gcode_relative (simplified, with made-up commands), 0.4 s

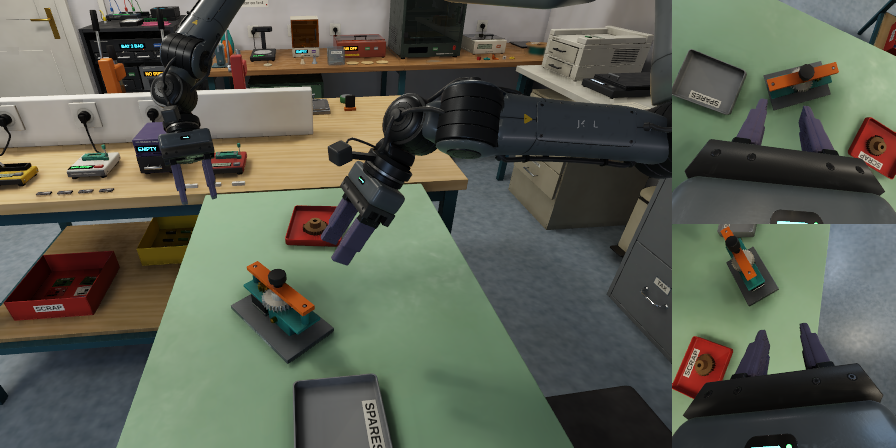R 619 -225 1016, 19 62 -76, 96 -29 0, 44. L 532 93 1031, 51 -19 -84, -36 -93 -1, 46. Base. Camera 854 489 1401, -53 -65 -54, -77 63 -1

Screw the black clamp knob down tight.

T2 G91 G1 X-13.8 Y11.4 Z4.8 A-2.1 B-5.3 C0.3 S46.0
